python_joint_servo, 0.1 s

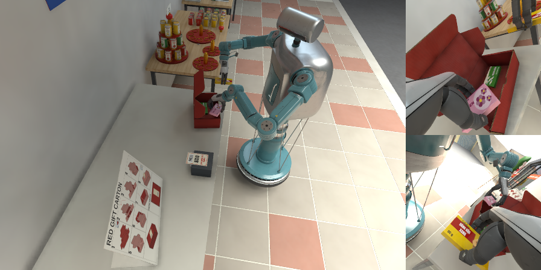R joints 45 52 -40 117 86 -75 -34, 410 -181 923, 0 0 -100, 14 99 0, 49, tips 15 14 124, 21 78 125, 4 78 125. L joints 62 41 -65 117 45 -72 37, 482 106 916, 0 0 -100, -85 53 0, 51, tips 15 -14 125, 21 -80 126, 4 -80 125. Torso joints 300. Base. Camera 652 1204 1912, -6 -66 -75, -100 4 4
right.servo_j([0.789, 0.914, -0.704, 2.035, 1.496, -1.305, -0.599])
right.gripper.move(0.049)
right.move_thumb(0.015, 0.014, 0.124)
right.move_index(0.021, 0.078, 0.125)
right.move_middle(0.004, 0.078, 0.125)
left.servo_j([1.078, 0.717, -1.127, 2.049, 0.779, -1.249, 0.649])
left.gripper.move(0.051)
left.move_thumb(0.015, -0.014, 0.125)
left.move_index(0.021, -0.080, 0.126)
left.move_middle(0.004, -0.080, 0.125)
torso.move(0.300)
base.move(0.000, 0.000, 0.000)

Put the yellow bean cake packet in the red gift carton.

right.servo_j([0.789, 0.915, -0.703, 2.034, 1.497, -1.305, -0.599])
right.gripper.move(0.035)
right.move_thumb(0.015, 0.025, 0.123)
right.move_index(0.021, 0.072, 0.124)
right.move_middle(0.004, 0.074, 0.124)
left.servo_j([1.074, 0.617, -1.132, 1.980, 0.653, -1.344, 0.814])
left.gripper.move(0.036)
left.move_thumb(0.016, -0.026, 0.124)
left.move_index(0.020, -0.074, 0.125)
left.move_middle(0.004, -0.075, 0.124)
